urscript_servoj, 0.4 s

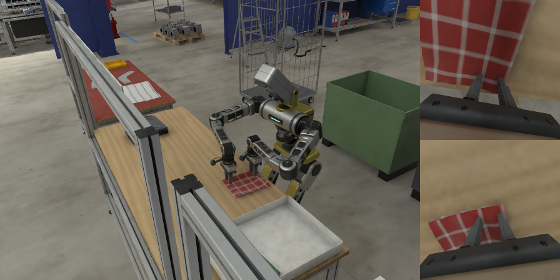R joints 83 11 -92 82 -96 86 81, 457 2 824, 0 0 -100, -17 -99 0, 34. L joints 74 22 -87 122 -104 95 -92, 300 30 824, 0 0 -100, -17 -98 0, 32. Torso joints 337. Base. Camera 1315 1222 1977, -45 -73 -51, -83 55 -6
servoj([1.4540, 0.2005, -1.6045, 1.4313, -1.6792, 1.5007, 1.4074]) # right
rq_move(177) # right
servoj([1.2924, 0.3908, -1.5243, 2.1210, -1.8208, 1.6534, -1.6013]) # left
rq_move(180) # left
set_torso([0.337])
set_base([0.000, 0.000, 0.0000])

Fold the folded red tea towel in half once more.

servoj([1.4438, 0.1987, -1.6110, 1.4261, -1.6879, 1.4910, 1.4056]) # right
servoj([1.2825, 0.3924, -1.5349, 2.1169, -1.8360, 1.6438, -1.6050]) # left
set_base([0.000, 0.000, 0.0003])
